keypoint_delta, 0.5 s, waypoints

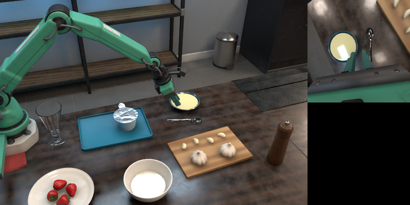R 90 726 972, 45 89 10, 7 8 -99, 20. Camera 803, 0 60 80, 100 1 0

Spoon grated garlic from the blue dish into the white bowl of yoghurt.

R501557462539475498535477498
